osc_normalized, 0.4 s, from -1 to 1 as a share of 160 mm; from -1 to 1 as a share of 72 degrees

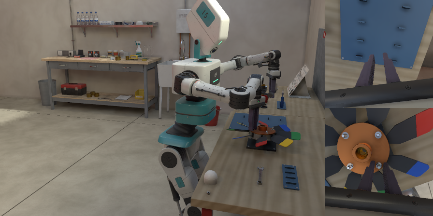R 370 -31 97, 0 0 -100, -44 -90 0, 22. L 410 400 187, 1 0 -100, -39 92 0, 22. Base. Camera 615 -1723 651, -40 88 -26, 91 42 -1

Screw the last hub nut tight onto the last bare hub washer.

[-0.004, -0.041, 0.174, 0.000, 0.000, 0.020, 0.59, 0.000, 0.000, 0.000, 0.000, 0.000, 0.000, 0.65, 0.000, 0.000, 0.000]
